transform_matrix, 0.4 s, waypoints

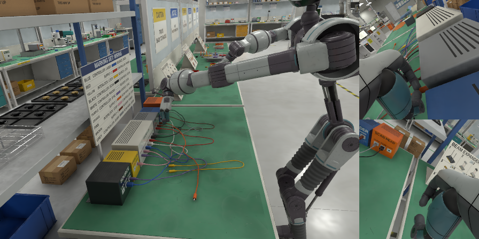R 489 -498 189, -1 0 -100, 98 -17 -1, 10, tips 24 37 133, 26 80 135, 9 55 93. L 807 -71 43, 2 17 -98, 17 -97 -17, 0, tips 23 -48 133, 28 -67 135, 9 -56 78. Base. Camera 493 1275 675, 15 -90 -40, -99 -14 -5
right matrix: 0.173 0.985 -0.006 0.489 0.985 -0.173 -0.004 -0.498 -0.005 -0.006 -1.000 0.189; gripper: 0.010; thumb: 0.024 0.037 0.133; index: 0.026 0.080 0.135; middle: 0.009 0.055 0.093
left matrix: 0.986 0.167 0.021 0.807 0.161 -0.972 0.173 -0.071 0.049 -0.167 -0.985 0.043; gripper: 0.000; thumb: 0.023 -0.048 0.133; index: 0.028 -0.067 0.135; middle: 0.009 -0.056 0.078
base: 0.000 0.000 0.000

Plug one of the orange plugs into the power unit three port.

right matrix: 0.173 0.985 -0.007 0.490 0.985 -0.173 -0.003 -0.498 -0.004 -0.006 -1.000 0.189; middle: 0.009 0.055 0.092
left matrix: 0.986 0.167 0.021 0.821 0.161 -0.972 0.174 -0.071 0.050 -0.168 -0.985 0.043; thumb: 0.025 -0.057 0.128; index: 0.030 -0.057 0.129; middle: 0.009 -0.056 0.079
